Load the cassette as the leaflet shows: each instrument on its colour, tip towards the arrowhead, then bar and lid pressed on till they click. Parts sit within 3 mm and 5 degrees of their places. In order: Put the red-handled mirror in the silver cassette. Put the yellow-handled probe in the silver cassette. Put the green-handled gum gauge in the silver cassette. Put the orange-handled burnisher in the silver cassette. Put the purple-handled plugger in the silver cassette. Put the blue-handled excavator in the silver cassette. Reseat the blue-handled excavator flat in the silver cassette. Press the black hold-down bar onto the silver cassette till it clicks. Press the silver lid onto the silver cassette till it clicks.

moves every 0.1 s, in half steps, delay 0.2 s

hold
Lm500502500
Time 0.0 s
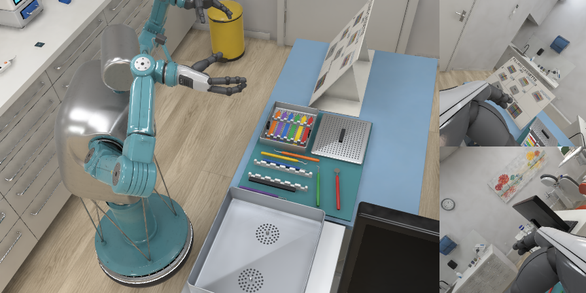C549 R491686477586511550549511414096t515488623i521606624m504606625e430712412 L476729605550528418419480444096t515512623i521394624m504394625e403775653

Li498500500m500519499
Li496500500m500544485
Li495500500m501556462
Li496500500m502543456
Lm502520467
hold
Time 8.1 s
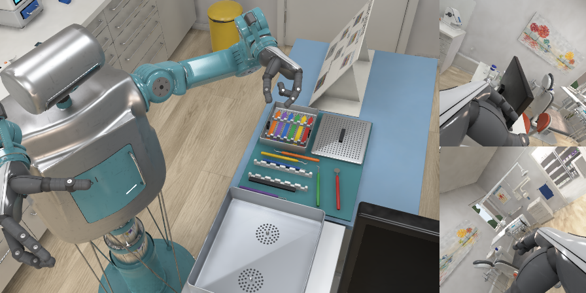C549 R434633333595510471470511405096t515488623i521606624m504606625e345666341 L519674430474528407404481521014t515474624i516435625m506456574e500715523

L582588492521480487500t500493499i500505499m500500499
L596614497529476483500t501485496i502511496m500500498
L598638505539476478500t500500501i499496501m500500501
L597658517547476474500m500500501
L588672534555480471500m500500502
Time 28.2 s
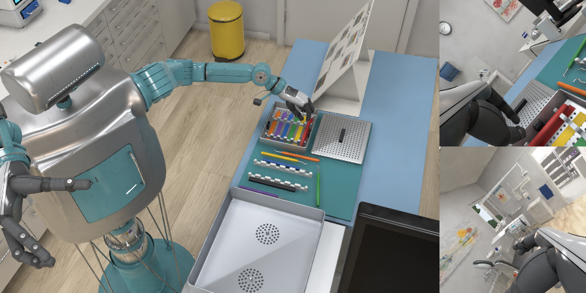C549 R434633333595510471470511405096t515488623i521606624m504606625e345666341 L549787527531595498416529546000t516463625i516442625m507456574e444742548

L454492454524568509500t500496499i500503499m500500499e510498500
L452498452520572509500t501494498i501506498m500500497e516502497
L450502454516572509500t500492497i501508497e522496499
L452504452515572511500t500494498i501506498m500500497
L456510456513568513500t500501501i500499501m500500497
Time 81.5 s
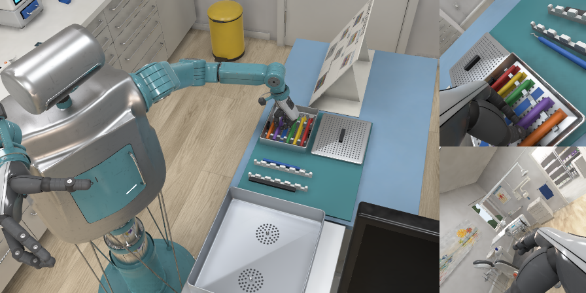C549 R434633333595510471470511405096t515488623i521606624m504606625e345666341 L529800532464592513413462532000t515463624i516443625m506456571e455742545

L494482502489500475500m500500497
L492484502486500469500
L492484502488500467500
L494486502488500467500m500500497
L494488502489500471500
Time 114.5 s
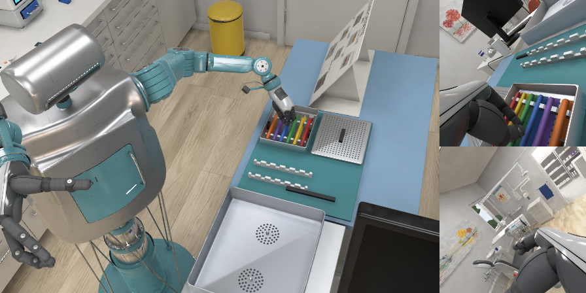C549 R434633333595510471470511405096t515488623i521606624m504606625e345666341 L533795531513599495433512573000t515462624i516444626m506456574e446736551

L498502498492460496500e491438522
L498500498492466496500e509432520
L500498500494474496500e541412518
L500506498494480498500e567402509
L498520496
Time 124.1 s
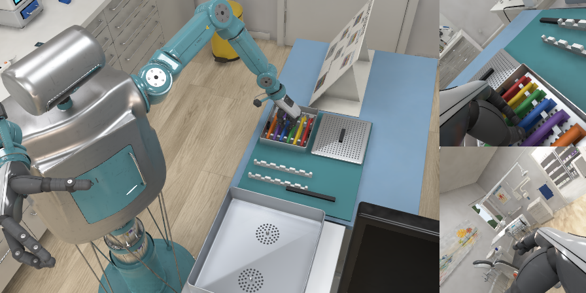C549 R434633333595510471469511405096t515488623i521606624m504606625e345666341 L534800530484599506408483535000t515464624i517444625m507455563e478691546

L500500500
hold
Le506494496
L500500500502500504500
L502500500504500510500
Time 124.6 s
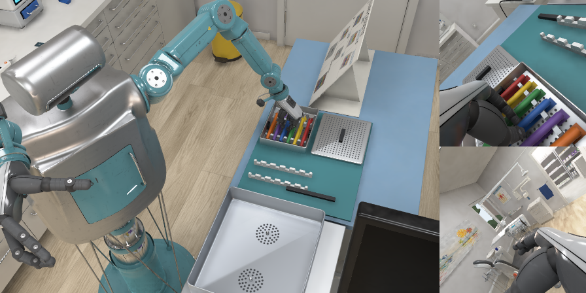C549 R434633333595510471470511405096t515488623i521606624m504606625e345666341 L534800530480598507409479535000t515464624i517444625m507455563e481691545

hold
L500500500t501492498i501508498
L498500502t500497499i500503499
L496500502t500501500i500499500
Lt500502500
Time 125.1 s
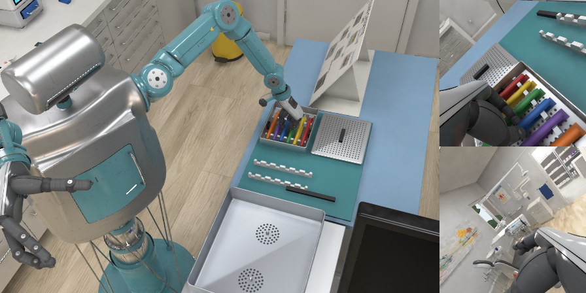C549 R434633333595510471470511405096t515488623i521606624m504606625e345666341 L534800530476597509410474534000t515464624i516444626m507455563e483690543

L498496502i500500499
L500490500
L502484500498500496500t500502500i500499499
L502474498495500486500t500505500i499494500m500501503
L500466498493498478500i499493500m500502504
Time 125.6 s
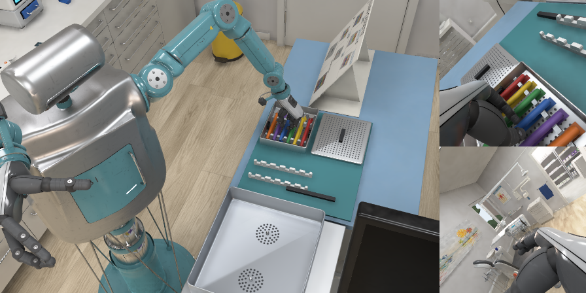C549 R434633333595510471470511405096t515488623i521606624m504606625e345666341 L534799530476597509410475534003t515466624i516442625m507455563e483689543

L500476500493498484500m500501507
L500492500t501501500
Lm500500503
Lm500500502
L500500500500500498500t500497500i500501500m500500504
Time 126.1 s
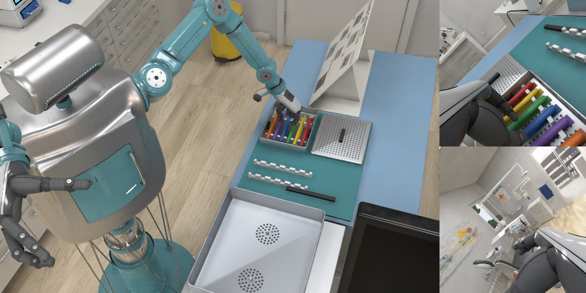C549 R434633333595510471470511405096t515488623i521606624m504606625e345666341 L535794530487599505407487534010t515471624i515435625m507457570e477686546

L496506504495502486500t500496500i500503500
L490514506491502474500
L492520502491500480500i500504500
L496522498t500499500i500501500
L500522498t501494499i501505499m500500499
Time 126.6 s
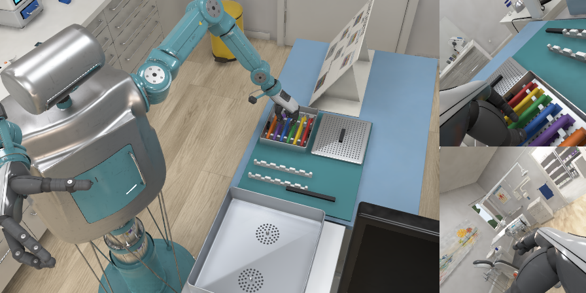C549 R434633333595510471470511405096t515488623i521606624m504606625e345666341 L534796531499600501406499535005t515467624i515438625m507457574e472690550

L502520498t500501500i500499500m499500500
L500514500t500497499i500503499
L500508502t500496499i500504499m500500498
Li500505499m500500497
Lt500495499i501504499
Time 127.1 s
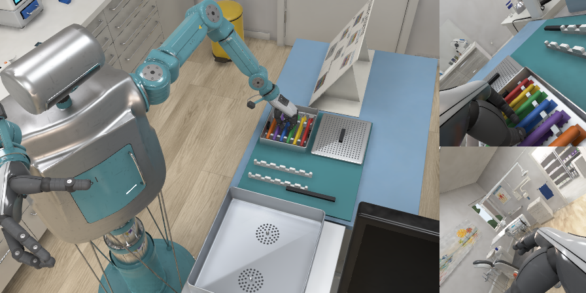C549 R434633333595510471470511405096t515488623i521606624m504606625e345666341 L534801530500600500406500535001t516465624i516441624m506457574e470695552

Lt500495498m500500497
Lt500494498i500504499m500500497
Lm500500497
L500498500m500500497
L500492500m500500497
L500480500m500499498
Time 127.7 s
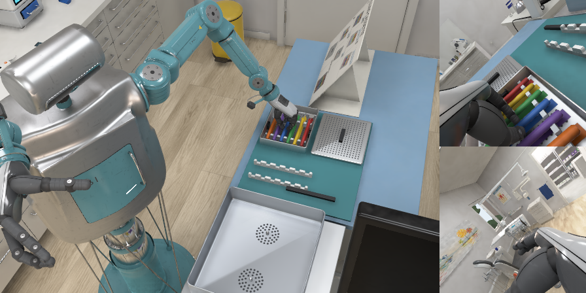C549 R434633333595510471470511405096t515488623i521606624m504606625e345666341 L534801530500600500406500535000t516464623i516443624m506456568e470696552

L500466500i501504499
L500448500
L500434498m500500499
L500426500
L500428500500500500500
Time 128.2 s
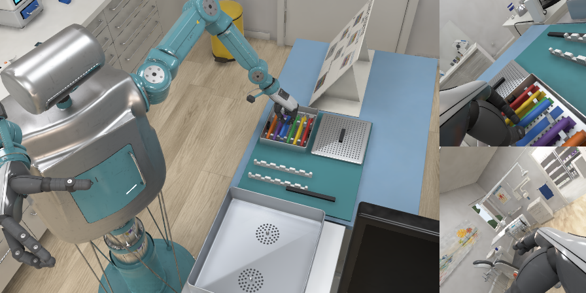C549 R434633333595510471470511405096t515488623i521606624m504606625e345666341 L534792530500600500406500535000t515463623i516443625m506455566e469689552

L500456500
L500486500
hold
L500500500
hold
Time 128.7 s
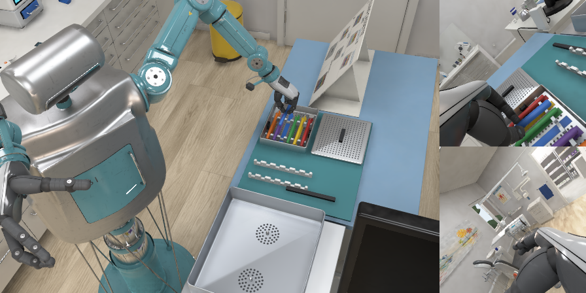C549 R434633333595510471470511405096t515488623i521606624m504606625e345666341 L534780530500600500406500535000t515463623i516443625m506456565e464680551

L500498496
L503500488500504502500
L509500476502508504500
L514498463504512504500
L514500451504516506500
L513500443504518508500t501495499i500505498
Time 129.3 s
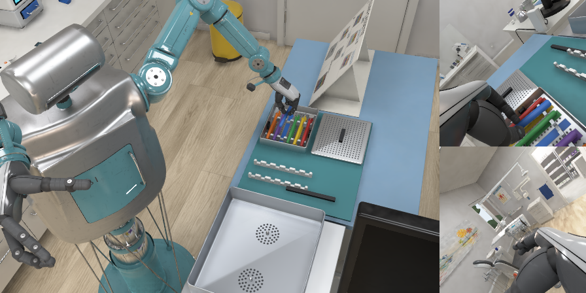C549 R434633333595510471470511405096t515488623i521606624m504606625e345666341 L535780528499600501407499538000t515463623i516443625m506456565e466679550

L513500435504520510500e543498474
L512504423507520512500e545504472
L509506407509522514500e549516472
L505510394513524515500e551530471
L501510390517524517500
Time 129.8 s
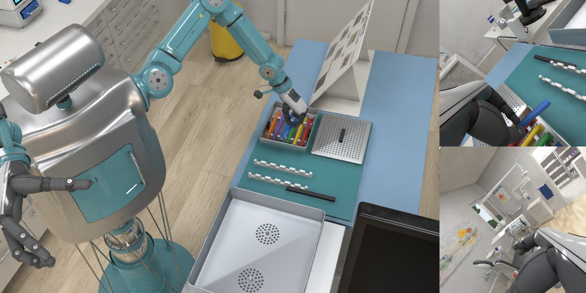C549 R434633333595510471469511405096t515488623i521606624m504606625e345666341 L538780512491599506416489553000t516463624i516443624m506456565e478677543

L495512394517518519500
L491512404517512517500
L488512416519504517500e544560464
L487510431519498517500e540562460
L487510443517492517500e532570462
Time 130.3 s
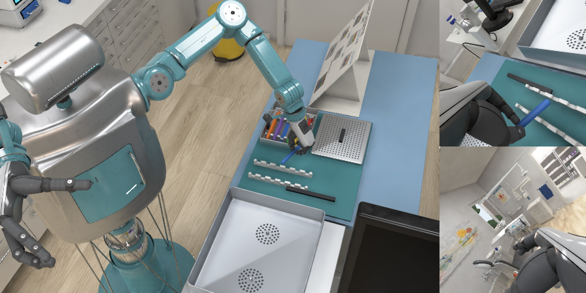C549 R434633333595511471469511405096t515488623i521606624m504606625e345666341 L537783484478595523430468564000t516463624i516443624m506456565e492690535

L490508454515488515500e520574465
L490508468515482515500e515574471
L489510483515478515500e507574476
L492508490513474513500e499572480
L492508500511472513500e493564484
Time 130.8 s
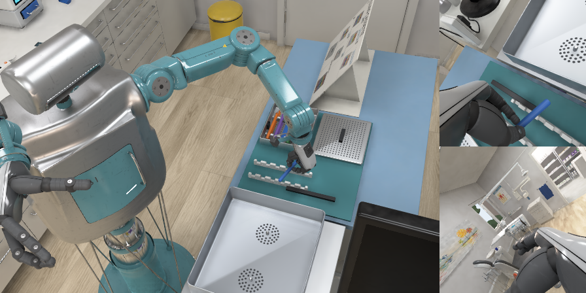C549 R434633333595511471470511405096t515488623i521606624m504606625e345666341 L533785471461585534431448551000t516463624i516443624m506456565e499708525

L491508510509474514500e490554491
L491506514507476512500e490542495
L493506514504480510500e490532498
L495504510502484506500e492524498
L494504508502488504500e492516500
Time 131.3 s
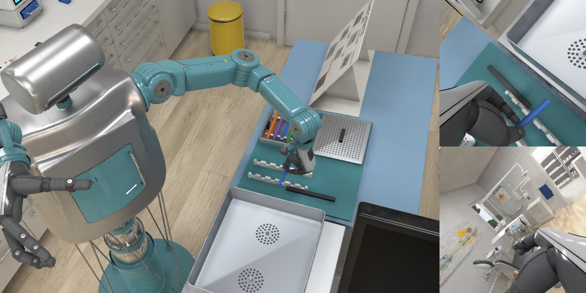C549 R434633333595510471470511405096t515488623i521606624m504606625e345666341 L530787471443576530429436528000t516463624i516443624m506456565e498724522

L496502506502494502500e496510500
L498502504502498502500
hold
hold
hold
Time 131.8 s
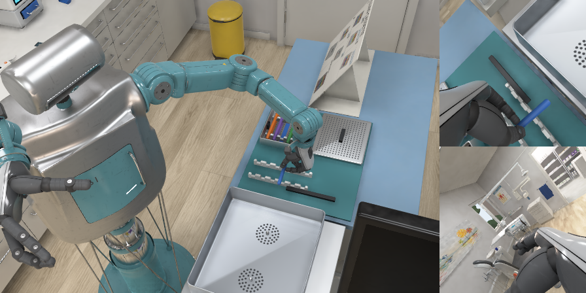C549 R434633333595510471470511405096t515488623i521606624m504606625e345666341 L529787473437573525429432521000t516463624i516443624m506456565e496728522

L502518500496502500500
L502538500494504500500
L500546500
L500544500
L500536500
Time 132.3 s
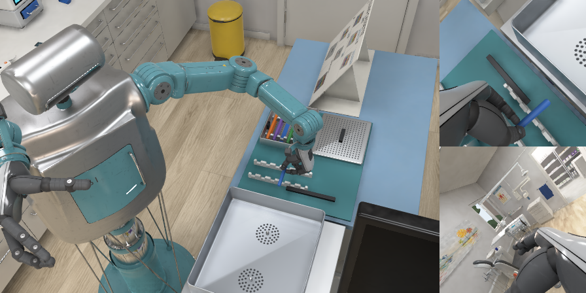C549 R434633333595510471470511405096t515488623i521606624m504606625e345666341 L529791473437574525430432523000t516463624i516443624m506456565e496730522

L500530500500500500500
L500520500
L500514500t501496499i500504499
Lt500499500i500501500
Lt500501500i500499500
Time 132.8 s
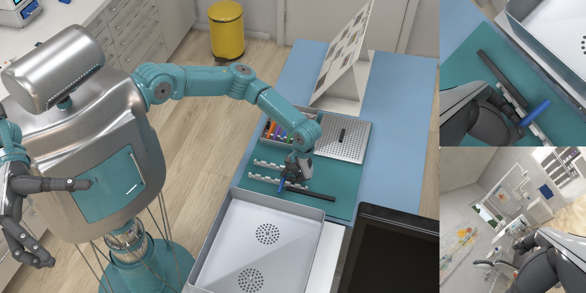C549 R434633333595510471470511405096t515488623i521606624m504606625e345666341 L529800473437574525430432523000t516463624i516443624m506456565e494734520

Lt500501500i500499500
L500500500t500502500i500498500
Lt500502500i500498500
Lt500502500
Lt500503500i499498500m500500502
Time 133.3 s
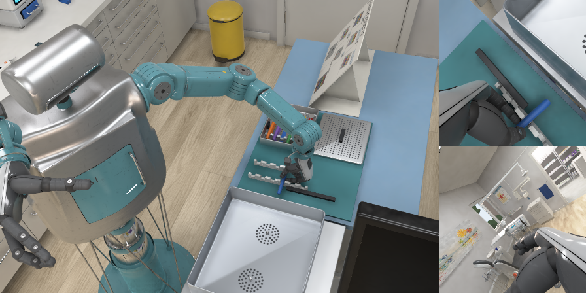C549 R434633333595510471470511405096t515488623i521606624m504606625e345666341 L529801473437574525430432523001t515465624i516441625m506456565e494735520

Lt500503500i499497500
Lm500503505
L500500500498500498500m500502505
L498500504491502486500t500501500
L496498506485502473500m500500502
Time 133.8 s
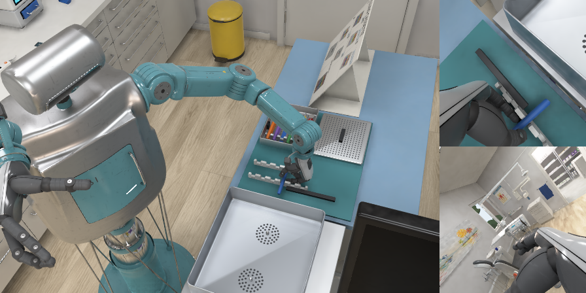C549 R434633333595510471470511405096t515488623i521606624m504606625e345666341 L529801473437574525430433524006t515469624i515438625m506457569e494735520

L494496504484502467500m500500502
L492496502486500465500
L492496500486500465500m500499502
L492496500486500465500
L490498504486500467500
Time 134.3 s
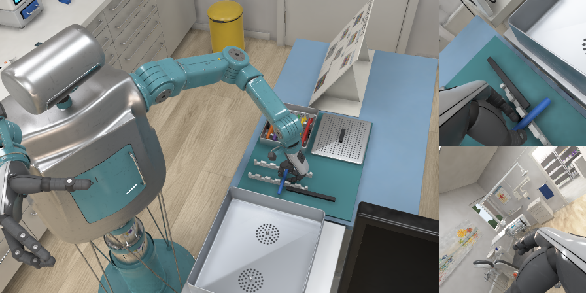C549 R434633333595510471470511405096t515488623i521606624m504606625e345666341 L529801474460590515415457531007t515469624i515437625m507458572e490727531

L490500504486500467500m500499501
L492500504486500465500
L492500504486500465500
L492500504488500465500
L492502502488500465500
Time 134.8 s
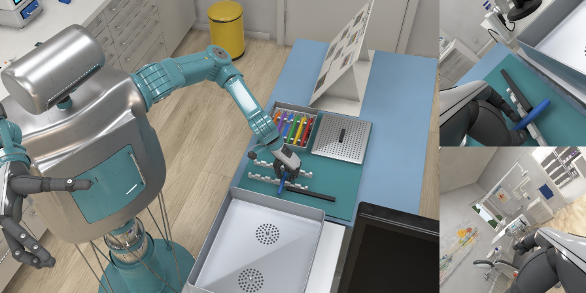C549 R434633333595510471470511405096t515488623i521606624m504606625e345666341 L528801474491600503407491535008t515469624i515437625m507457574e475732542

L490504502486500465500
L492502502486500465500
L492502504486500463500
L494504502488500465500
L496504502493500478500
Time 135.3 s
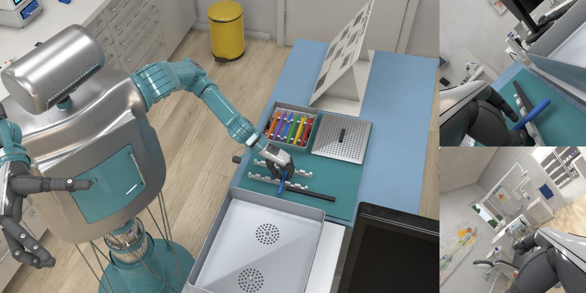C549 R434633333595510471470511405096t515488623i521606624m504606625e345666341 L527801474524597491409526534008t515469624i515437625m507457574e452744544

L498502500
hold
hold
L502500500
Lt500498500
L502502498t500496501i500503501
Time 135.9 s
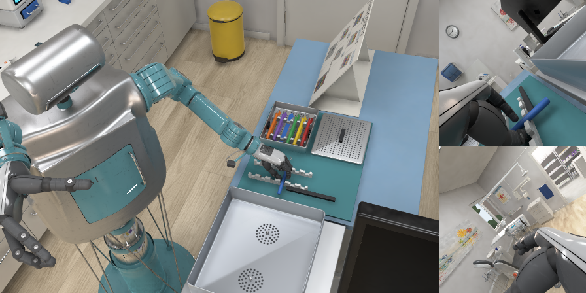C549 R434633333595510471470511405096t515488623i521606624m504606625e345666341 L527801474536592486414539533008t515469624i515437625m507457574e439751541

hold
L500500500t500496500i501504500
Lt500494500i501506500
Lt500498500i501506500
Li500504500
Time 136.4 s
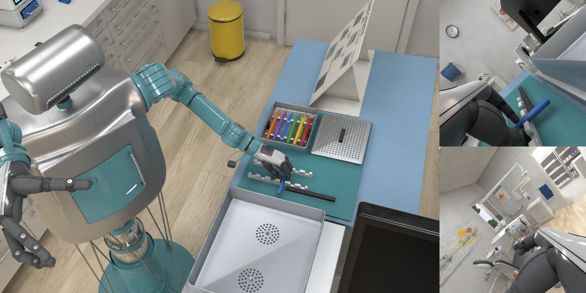C549 R434633333595510471470511405096t515488623i521606624m504606625e345666341 L527802474536592486414539533003t515466625i516440626m507457574e439752541

Lt500495498i500504498
Lt501490497i501507497m500500497
Lt501487496i502510496
Lt501488496m500500497
L500496500t501487496m500500497
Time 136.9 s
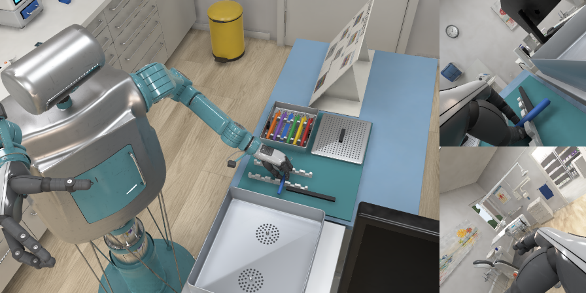C549 R434633333595510471470511405096t515488623i521606624m504606625e345666341 L527801474536592486414539533000t515465625i516443626m507456574e439752541

L500490500t501488496i502511496m500500497
L502482500m500500497
L502472502500500502500
L505454514504498510500i501511496m500500497
L507438528511498519500
